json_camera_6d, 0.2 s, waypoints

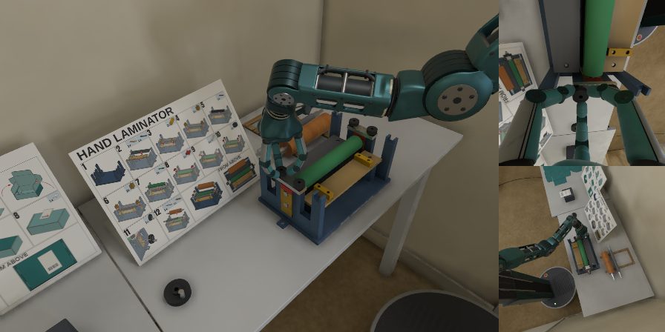R 75 7 801, 9 83 54, 21 52 -83, 23, tips 0 -21 152, 16 9 151, -16 9 151. Base. Camera 695, -7 -75 -66
{"arm": {"position": [0.075, 0.007, 0.801], "rotation": [0.973, -0.192, 0.126, 0.209, 0.517, -0.830], "gripper": 0.023, "thumb": [0.000, -0.021, 0.152], "index": [0.016, 0.009, 0.151], "middle": [-0.016, 0.009, 0.151]}, "base": [0.000, 0.000, 0.000]}

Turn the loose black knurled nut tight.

{"arm": {"position": [0.074, 0.007, 0.800], "rotation": [0.954, 0.141, -0.265, -0.299, 0.532, -0.793], "gripper": 0.008, "thumb": [0.000, -0.014, 0.148], "index": [0.010, 0.006, 0.148], "middle": [-0.010, 0.005, 0.148]}, "base": [0.000, 0.000, 0.000]}
